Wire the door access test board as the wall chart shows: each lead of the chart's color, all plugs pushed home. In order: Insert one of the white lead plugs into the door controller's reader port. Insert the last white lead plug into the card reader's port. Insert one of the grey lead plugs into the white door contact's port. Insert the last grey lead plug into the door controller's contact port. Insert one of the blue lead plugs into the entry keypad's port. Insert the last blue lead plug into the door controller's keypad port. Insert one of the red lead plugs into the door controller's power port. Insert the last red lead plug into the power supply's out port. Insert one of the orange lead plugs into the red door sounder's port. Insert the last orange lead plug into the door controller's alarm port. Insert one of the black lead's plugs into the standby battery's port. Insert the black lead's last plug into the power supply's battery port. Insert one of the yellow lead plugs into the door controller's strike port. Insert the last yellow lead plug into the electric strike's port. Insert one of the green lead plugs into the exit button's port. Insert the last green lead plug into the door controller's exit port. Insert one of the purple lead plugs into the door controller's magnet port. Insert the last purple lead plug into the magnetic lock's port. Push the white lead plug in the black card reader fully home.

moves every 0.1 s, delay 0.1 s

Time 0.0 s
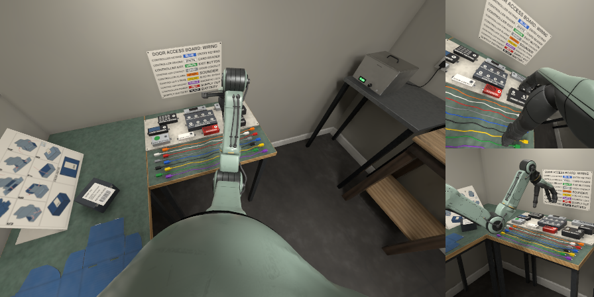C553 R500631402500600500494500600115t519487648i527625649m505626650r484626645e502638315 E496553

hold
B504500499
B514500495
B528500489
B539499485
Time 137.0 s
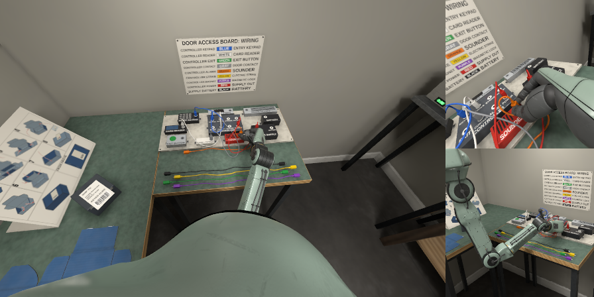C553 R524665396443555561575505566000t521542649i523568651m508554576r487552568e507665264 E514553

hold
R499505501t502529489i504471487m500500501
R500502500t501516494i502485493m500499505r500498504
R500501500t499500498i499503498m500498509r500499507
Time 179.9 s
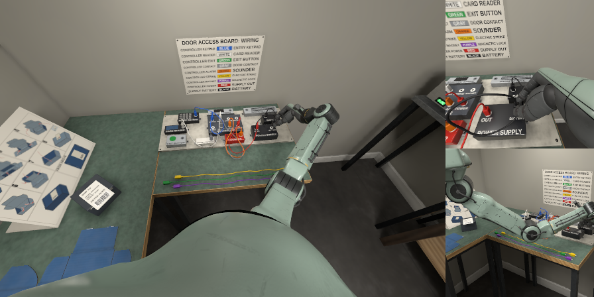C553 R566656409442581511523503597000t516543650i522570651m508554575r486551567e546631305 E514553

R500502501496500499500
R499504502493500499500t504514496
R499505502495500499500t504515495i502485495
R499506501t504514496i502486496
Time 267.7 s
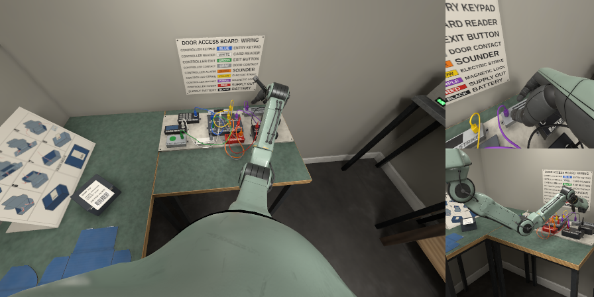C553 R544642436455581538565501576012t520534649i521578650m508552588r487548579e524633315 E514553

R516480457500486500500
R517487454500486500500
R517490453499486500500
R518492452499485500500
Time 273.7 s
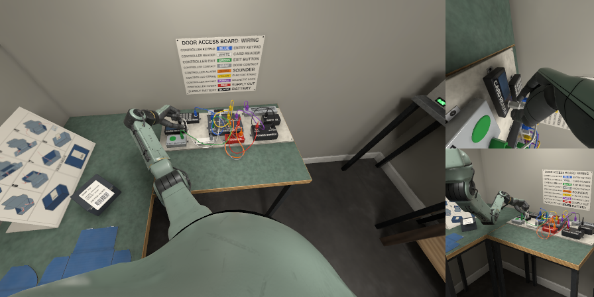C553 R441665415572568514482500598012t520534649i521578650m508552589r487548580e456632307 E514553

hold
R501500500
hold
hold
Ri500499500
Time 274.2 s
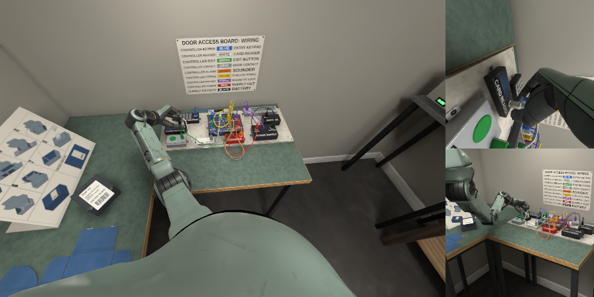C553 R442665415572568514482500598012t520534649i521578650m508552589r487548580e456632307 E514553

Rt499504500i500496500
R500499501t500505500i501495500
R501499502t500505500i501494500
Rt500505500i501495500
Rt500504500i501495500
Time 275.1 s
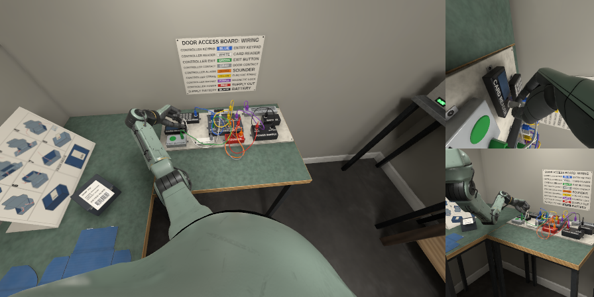C553 R442665416572568514482500598002t520540649i522569650m508552589r487548580e457632307 E514553

Rt503529489i505474488
R500501500t503529489i505472488m500500496r500500496
R500502500m500500496
R500503499m500500496r500500497
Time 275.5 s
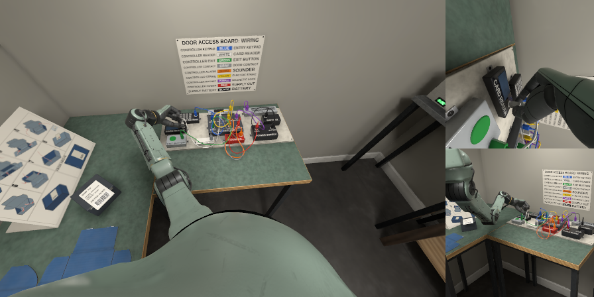C553 R442665416572568514482499598000t519542648i522569650m508553584r487548575e456632307 E514553

R500505499i504471487m500500496r500501497
R500507499
R501509499m500500496r500501497
R502511498
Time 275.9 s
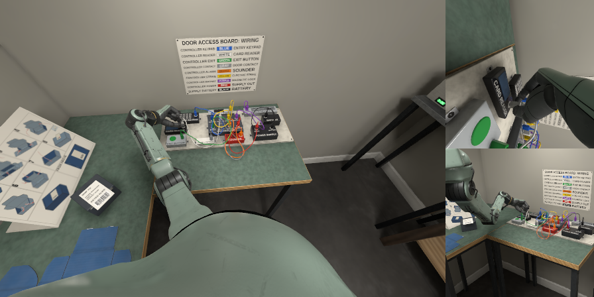C553 R441665416572568514482499598000t518544648i523570651m508553580r487549571e456632308 E514553

R502511498t506526489m500501497r500501497
R502511498
hold
Rt507526490i504471487r500502499
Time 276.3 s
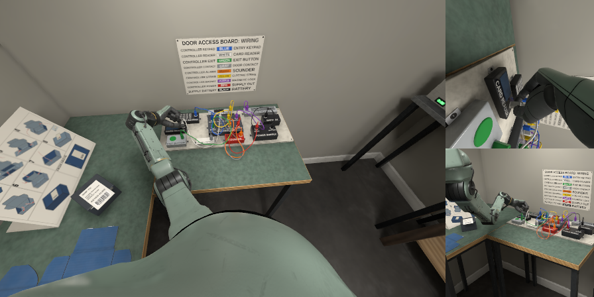C553 R441666416572568515481498598000t517544648i523570651m508554576r487550568e456632308 E514553

hold
Rt511526490
Rt515526490
hold
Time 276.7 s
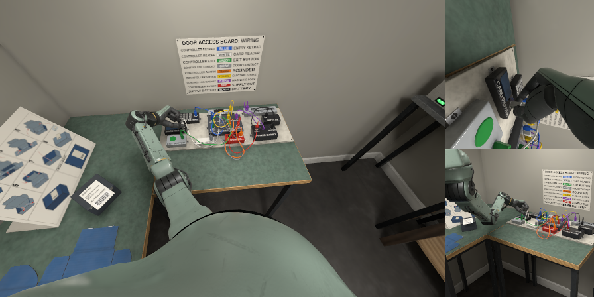C553 R441666416572568515481498598000t519543648i521569650m508554576r487552567e456632308 E514553

Rt514526490
hold
hold
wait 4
R501506500t505514496i502485495
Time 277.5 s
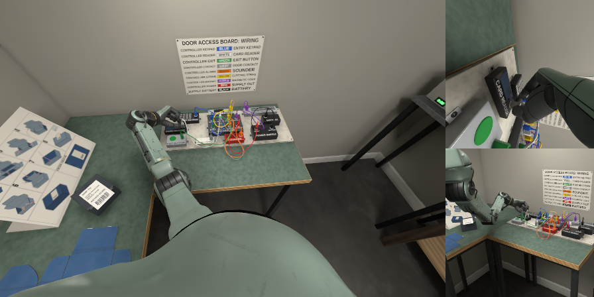C553 R441666416572568515481498598000t520543648i522569650m508554576r487552567e456632308 E514553

R500502500t499500500i500499500
R500501500t500499500i500501500
hold
Rt501500500i500501500
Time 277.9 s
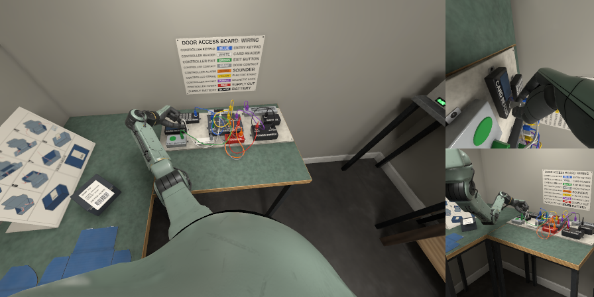C553 R441666415572568514481500598003t519540649i521571650m508554576r487552567e456632307 E514553

hold
Rt501496499i499505499m500500501r500500501
R499500500t501493499i499508499m500500502r500498505
R493493498t500494500m500499508r500499506
R487484496t499497500i499503500m500499506r500499506
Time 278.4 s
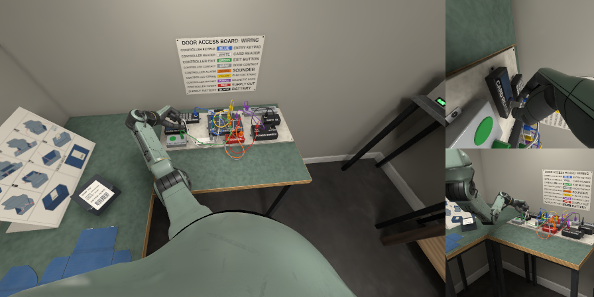C553 R441666415572568514482500598011t520535648i521577650m508553577r487551570e456631307 E514553

R484474494500500501500m500497506r500499506
R486468490500501502500i500499500m500498505r500498505
R495469481499502503500r500498505
R503474471499502503500
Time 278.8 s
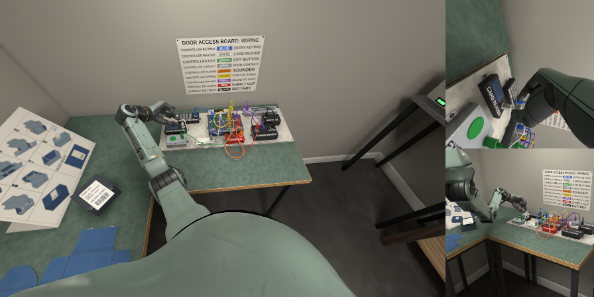C553 R435654412570570513482499598011t519534648i520579650m509550586r487549578e453630306 E514553

R507485461499502503500m499501502
R508496454499502504500
R509504451499503504500
R509507451498503503500m500501502
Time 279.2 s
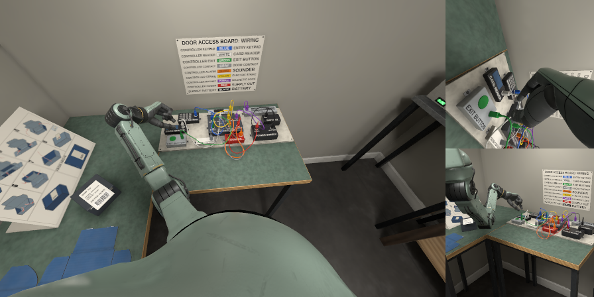C553 R437649394566575512484498599012t519534648i520579650m508551588r487548580e457642295 E514553

R509508451498503503500
R509508451498503503500m500501501
R509508451498503503500
R509508451498503503500
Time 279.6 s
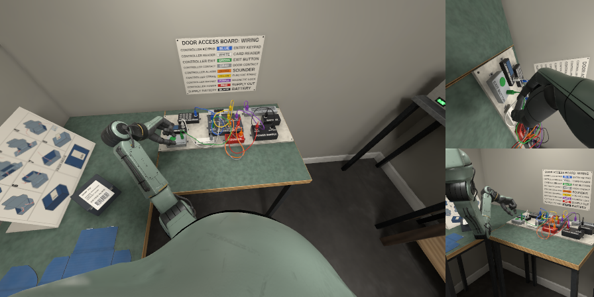C553 R441652372561579509487499599012t519534648i520579650m508552589r487548580e462652282 E514553

R509508453498503503500
R508507456498503503500
R506506463
R505505471
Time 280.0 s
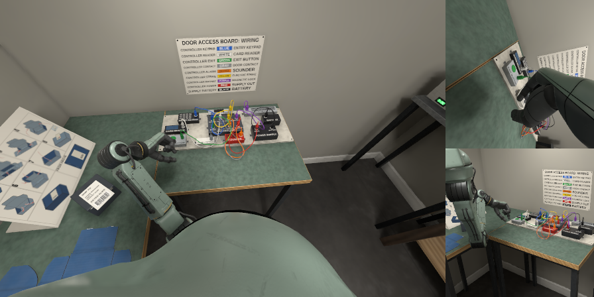C553 R444655352557582506490499600012t519534648i520579650m508552589r487548580e468658271 E514553

R503504482
R502502492
R501501497
hold
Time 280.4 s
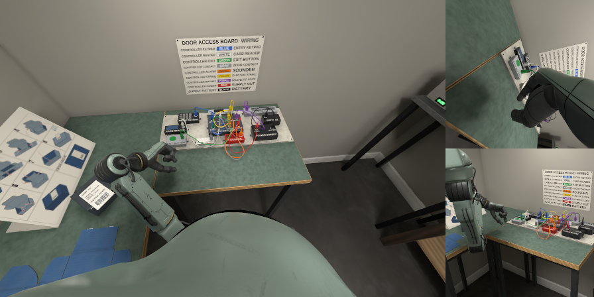C553 R445656345557582506490500600012t519534648i520579650m508552589r487548580e470660268 E514553

hold
hold
hold
hold
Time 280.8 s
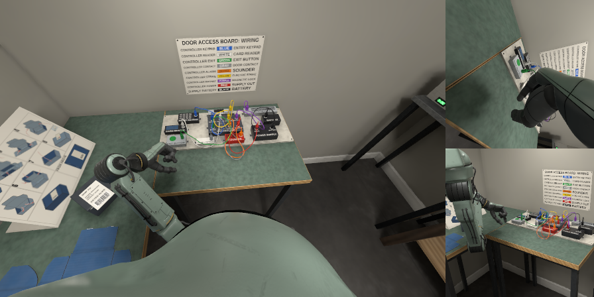C553 R445656345558582505491500600012t519534648i520579650m508552589r487548580e470659268 E514553

hold
hold
hold
hold
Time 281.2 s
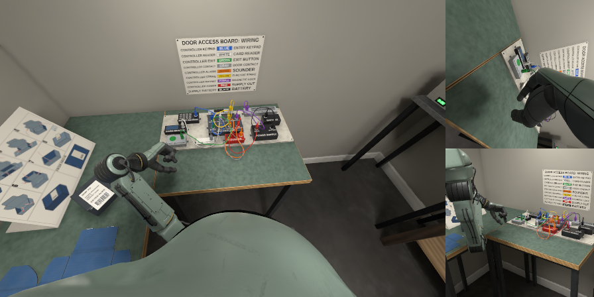C553 R445656345558582505491500600012t519534648i520579650m508552589r487548580e469659268 E514553

done
